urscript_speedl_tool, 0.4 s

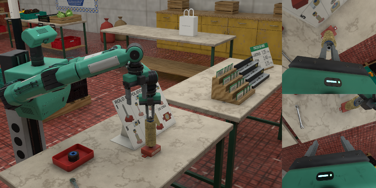R -34 517 1262, 0 100 0, 73 -1 68, 79. L 27 700 1470, 1 100 0, 100 -1 6, 16. Base. Camera 919, -1 36 93, 100 3 0

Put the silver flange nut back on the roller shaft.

speedl(in_tool([0.000, 0.000, 0.000, 0.00, 0.00, 0.00]), a=5) # right
rq_move(71) # right
speedl(in_tool([0.001, -0.001, 0.003, 0.00, 0.00, 0.00]), a=5) # left
rq_move(255) # left
set_base([0.000, 0.000, 0.000])
